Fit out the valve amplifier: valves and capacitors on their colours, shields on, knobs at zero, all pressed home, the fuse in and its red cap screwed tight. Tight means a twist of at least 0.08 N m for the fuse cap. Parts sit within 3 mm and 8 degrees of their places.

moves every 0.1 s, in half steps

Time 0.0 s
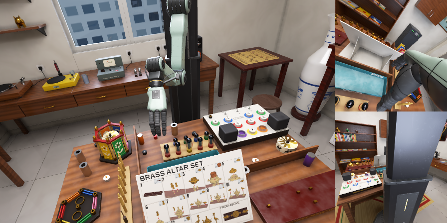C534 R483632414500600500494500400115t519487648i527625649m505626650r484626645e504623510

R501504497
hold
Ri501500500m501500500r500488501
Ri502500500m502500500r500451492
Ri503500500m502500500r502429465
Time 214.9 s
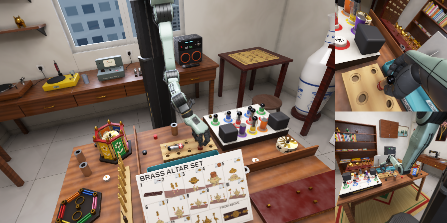C534 R528686437500600500569500428032t520531648i531582649m508582649r487548579e496634539

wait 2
Rt500502500i500498500m500498500
Rt500506500i500495500m500495500
Rt500507500i500494500m500495500
Ri500494500m500495500
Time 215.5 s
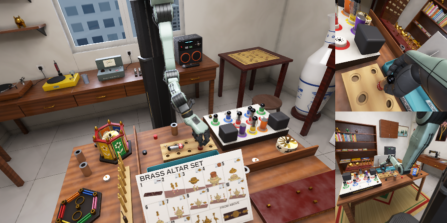C534 R528686437500600500569500428026t520534649i530579650m508579650r487548579e496634539

Rt500500499i500494500m500494500
Rt500507498i500496499m500497499
Rt502522493i499490497m499492496r500500497
Rt504537487i498486494m499487493r500500496
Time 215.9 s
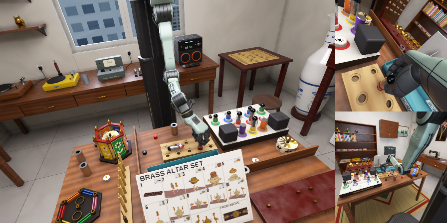C534 R528686437500600500569500428023t520535648i531576650m508577650r487548578e496634539

R501500497t504538485i497482493m499484492
R501484497t504537485i497481493m499483492r500500497
R501464497r500500497
R507438501501498502500r500500497
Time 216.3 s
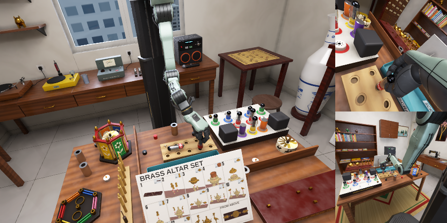C534 R529680437500600500569500428021t520537648i531576650m507577649r487549574e496634539

R519418506501494502500r500500497
R541418514500490500500r500501497
R561426522500486500500
R574432529503484501500r500501497
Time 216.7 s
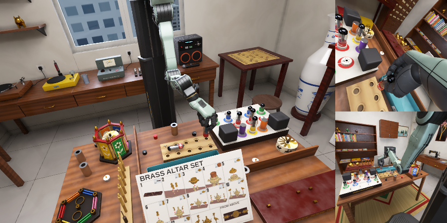C534 R539662442500600499575500434021t520537648i531576650m507577649r487549570e498633537

R579436529502482499500
R582444531502482499500
R588452533502480499500r500502499
R591470535502478499500
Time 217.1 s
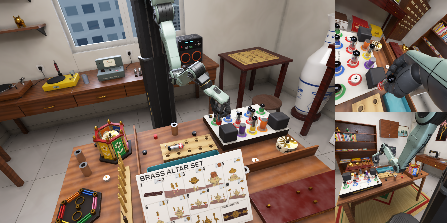C534 R558649450500600499584500446021t520537648i531576650m507577649r487551568e505631534

R594484536502478499500
R597490537502478499500
R595492538502478499500
R595492538501478497500
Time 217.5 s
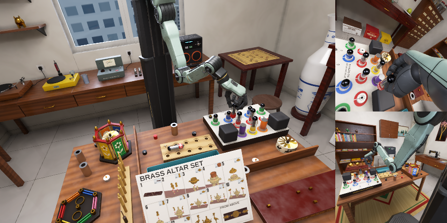C534 R581647459499600500592501461021t520537648i531576650m507577649r487552568e513629532

R592490537501478497500
R590490538501476497500
R588490537501478497500
R590490538501478497500
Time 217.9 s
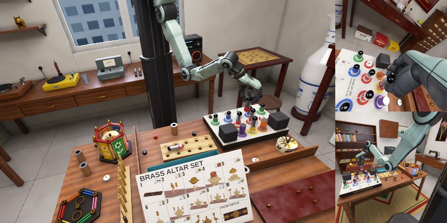C534 R602644468499600500598501478021t520537648i531576650m507577649r487552568e523625531

R595494538501478497500
R598502539499478498500
R594516536499480498500
R580542532501482497500
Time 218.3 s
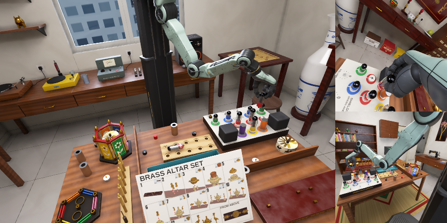C534 R624646477500600500600500494021t520537648i531576650m507577649r487552568e534620530

R563566525501484497500
R551582523499488498500
R543586518499490498500
R532572513499492498500
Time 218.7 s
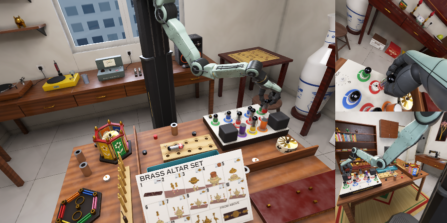C534 R635663482499600500600501504021t520537648i531576650m507577649r487552568e540617531

R517550507
R505526502
Rt503535486i497480493r499500499
hold
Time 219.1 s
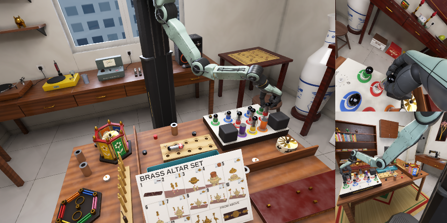C534 R637668483500600500600500505021t520537648i531576650m507577649r486552568e541617532

hold
hold
hold
R495500498
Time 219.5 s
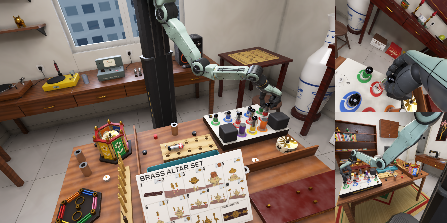C534 R637668483500600500600500505021t519537648i531576650m507577649r486552567e540617532

hold
hold
hold
R495504498503506496500
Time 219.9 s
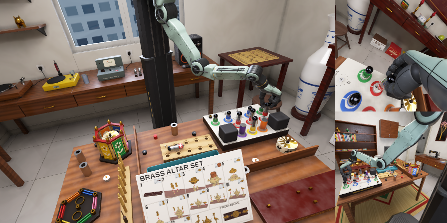C534 R637668483501600500600499504021t519537648i531576650m507577649r486552567e540617532

R491506500503512496500
R493510499501510497500
R497512499
R498518496
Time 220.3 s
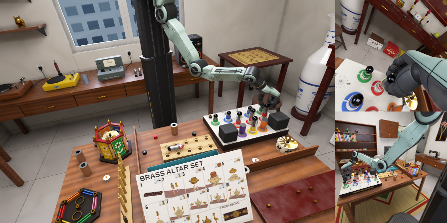C534 R636670483503600501600497498021t519537648i532576650m507577649r486552567e538619534

R500520496
R498514496
hold
hold
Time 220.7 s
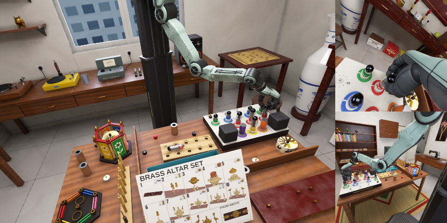C534 R636671482503600501600497498021t519537648i532576650m507577649r486552567e538619533

R498518501t504535486i496480492
R496532502
R496536502
R496540502i497482494
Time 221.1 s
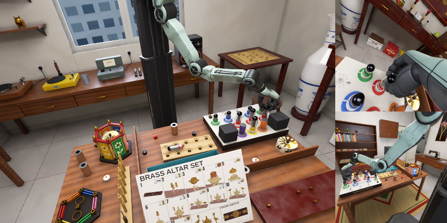C534 R636673483503600500600497498021t519537648i531576649m507576649r486552567e538619534

R497534499
R497532499
R500522500
R500512500
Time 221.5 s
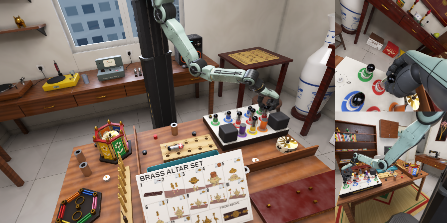C534 R636673483503600500600497498021t519537648i531576650m507577649r486552567e539619534

R500510500
hold
hold
hold
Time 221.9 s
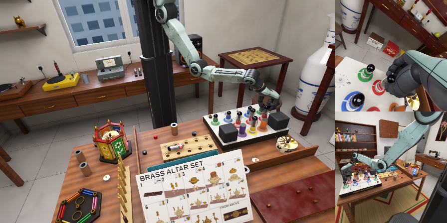C534 R636673483503600500600497498021t519537648i531576650m507577649r486552567e538620534

R496508497t503528490i498486496m500487495
R496506497t501509498i499495499m500495499
R497504499t500499500i499500500m500500499
Ri499500500m500500499
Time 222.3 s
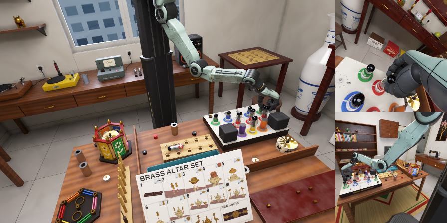C534 R636673483503600500600497498024t519535649i531577650m507578649r486552567e538620534

R497504499t500499500i500501500m500501500
R497498499m500501500
R497486499t500498499i500503499m500503500
R496470497t500493500i500507499m500507500r500499504
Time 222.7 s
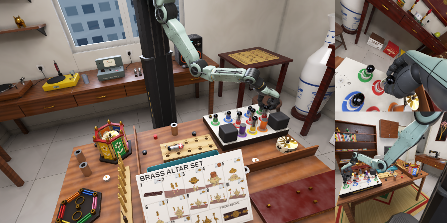C534 R636671483503600501600497498027t519533648i531579650m507580649r486552567e538620534

R491446496502502499500t500491500i500509500m501510500r500499506
R477432492501504497500m501507500r501499506
R450450483502512495500m501502500r501499507
R424476477502518492500r500499506
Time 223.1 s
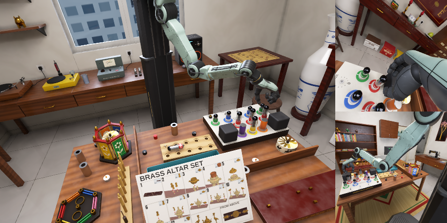C534 R628659481506600501599494492043t519525648i531587650m508588649r487550575e534622534

R405498471503522489500t501500500r500498505
R395510468503526489500r500499503
R394518466503526489500
R395518468505526488500
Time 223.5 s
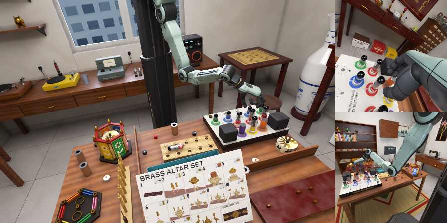C534 R606660474516599501595485473043t520525648i531587650m508587649r487549579e518631541

R395520468506526490500
R395520468506526490500
R396522467506524490500
R395524468506524490500
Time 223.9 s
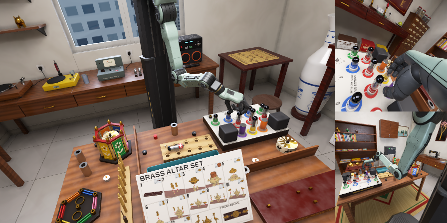C534 R583664467524597502586479454043t520525648i531587650m508587649r487549579e505636549

R396524467508526489500
R397522468508526489500
R397524468508524489500
R396524467509524491500
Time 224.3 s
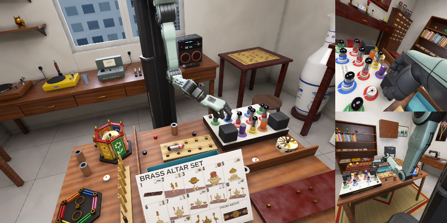C534 R561668460534594502573474437043t520525648i531587650m508587649r487549579e497639555

R396526467509524491500
R399528468510522490500
R400530469510522490500
R402532468510524490500
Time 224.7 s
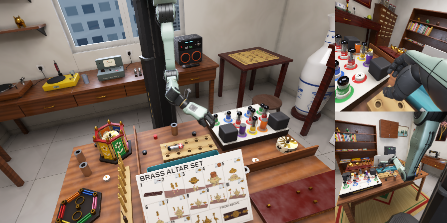C534 R538673454543590502558474423043t520525648i531587650m508587649r487549579e492639556

R402534468511524492500
R403532466511522492500
R403532466513522491500
R406532468513522491500
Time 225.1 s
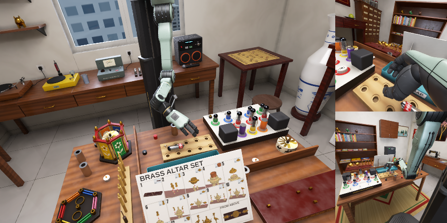C534 R515679447551586502542477412043t520525648i531587650m508587649r487549579e488638553

R409532469513522491500
R411530468513522491500
R411532468514520493500
R413530472512518493500
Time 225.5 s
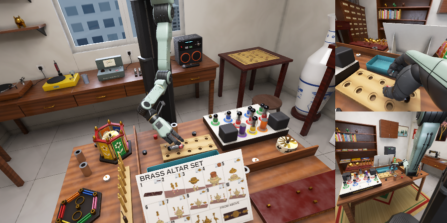C534 R495685440558581502525484405043t520525648i531587650m508587649r487549579e481636546

R431520477511514494500
R456514485507510496500
R479508491
hold
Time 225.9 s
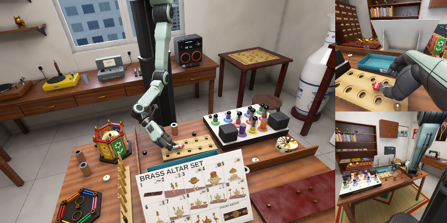C534 R487686438561579502519488403043t520525648i531587650m508587649r487549579e477634541

R504504498
hold
hold
hold
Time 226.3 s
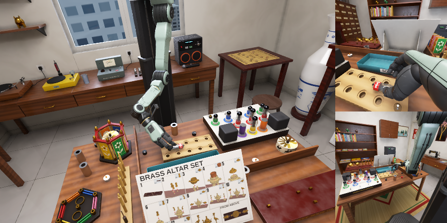C534 R487687438561580502519488403043t520525648i531587650m508587649r487549579e477634541

hold
R504506498
hold
hold
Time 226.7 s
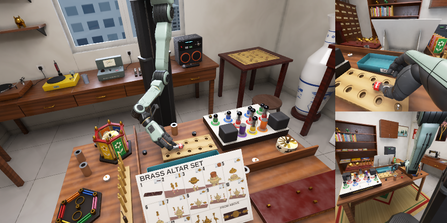C534 R487687438560580502519488403043t520525648i531587650m508587649r487549579e477634541

hold
R499514498i500499500
R500528500
R500544500
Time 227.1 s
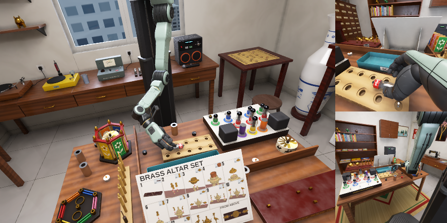C534 R487691438561580502520488403043t520525648i531586650m508587649r487549579e477634541

R499552498
R499542498
R500526496
R501514497
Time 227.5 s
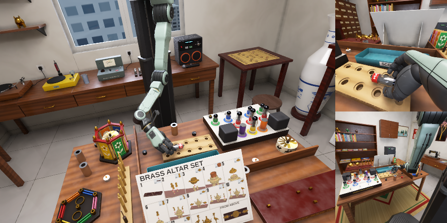C534 R487698438561579502519488403043t520525648i531586650m508587649r487549579e476632539

hold
hold
Rt500503500i500496500m500497500
Rt500504500i500495500m500496500
Ri500494500m500496500
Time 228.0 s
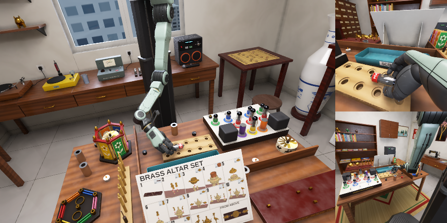C534 R487698438560580502519488403038t520527648i531583650m508585650r487549579e476633539

Rt500504500i500494500m500496500
Ri500494500m500496500
Rt500503500i500494500m500496500
Rt500499500i500499499m500496500
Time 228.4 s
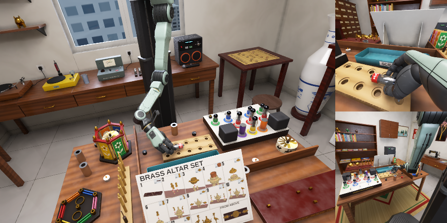C534 R487698438560580502519488403030t520530649i531578651m508580650r487549579e476633539

Rm501496500
Rt500499500m501496500
Rm500496500
Rt500502500i499501500m499500500
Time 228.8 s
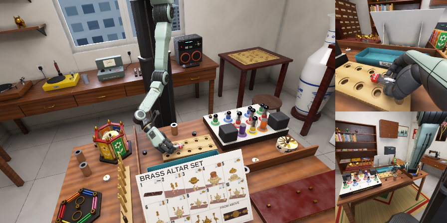C534 R487698438560580502519488403029t520529649i531578649m508576650r487549579e476633539

Rt500509499i499498500m499498499r500500499
Rt501515497i499495499m500495498r500500496
Rt501517496i499493498m500493497
R501498497i499492498m500492497r500500496
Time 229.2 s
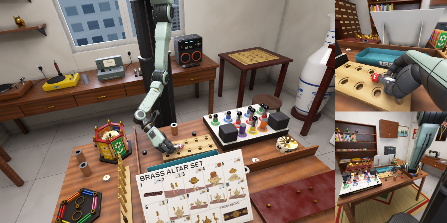C534 R487698438560580502519488403026t520532648i530578650m508576650r487549576e476633539

R501488497499500503500t501516496i499491498m500491497r500500497
R505478497495498507500t501517496m500491497r500500497
R512472498486494512500i499491498r500501497
R520474499480492517500t501518495m499491496r500501497
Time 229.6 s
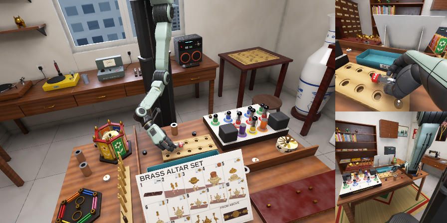C534 R488693438556583499522483404026t520532649i531577650m508576650r487549573e478634542

R522484499478492523500r500501497
R521490498476492524500r500501497
R523490497476490524500
R524490499477490526500
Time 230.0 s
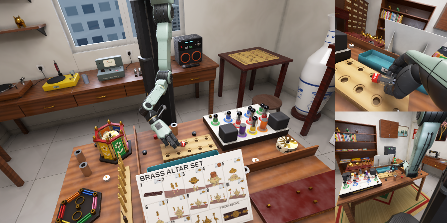C534 R492690437540590486533472410025t519532648i531577650m508575649r487550569e483637550

R524490499479490525500i499491497m500491497r500501498
R524492499480490526500
R521492498478490527500
R524492499480488526500
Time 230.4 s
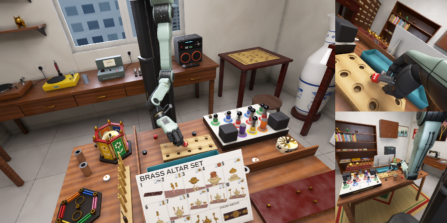C534 R497687437522594473546466418025t519532648i531577650m508575650r487551567e487639556

R524492499481488528500
R524494499481490528500
R523494497483490527500
R523494497484490529500
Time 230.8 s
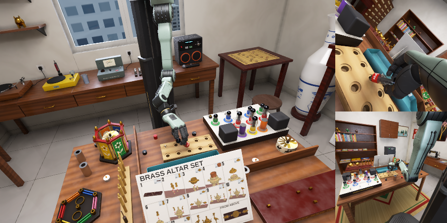C534 R501684436504592461560466428025t519532648i531577650m508575650r487551567e490640561

R524494499484490529500
R524496499484490529500
R522498499485490531500
R522500499485490531500
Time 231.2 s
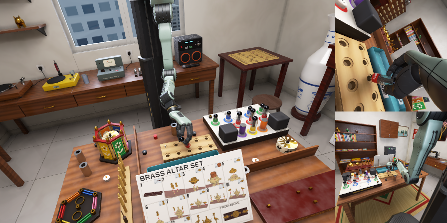C534 R505682436487585449573474437025t519532648i531577650m508575650r487551567e491640566

R523500497485492531500
R523504497487492532500
R523506497487492532500
R523508497487492532500
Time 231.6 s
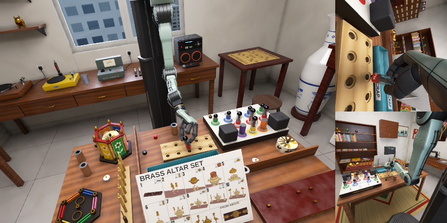C534 R510682435471574439582486444025t519532648i531577650m508575650r487551567e492641568

R521510498489494531500
R517510498491496525500
R512510498495496516500
R508508498498498508500
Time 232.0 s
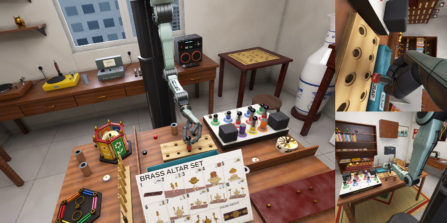C534 R513683435460562433585499448025t519532648i531577650m508575650r487551567e493641569

hold
hold
hold
R501504502501500497500
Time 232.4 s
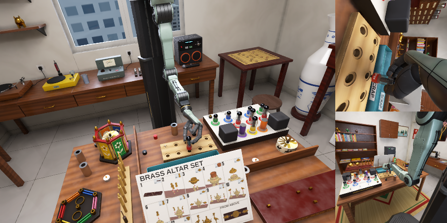C534 R513683435459562433585499448025t519532648i531577650m508575650r487551567e493641569

R499506503503500496500
R498516501
R500526500
R502526499
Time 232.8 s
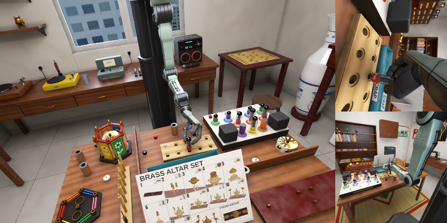C534 R513686436460563433585498448025t519532648i531577650m508575650r487551567e493641570

R501520497
R501516497
R501514497
R501510497
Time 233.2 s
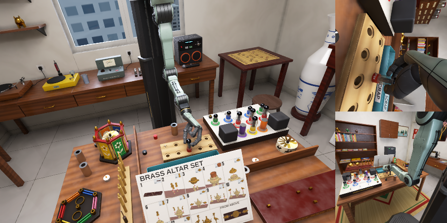C534 R513689436460563433585498448025t519532648i531577650m508575650r487551567e493641569

R502508499t502519495
hold
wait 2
R501506497t501509498i499495499m500495498
Rt499500500i500499500m500499500
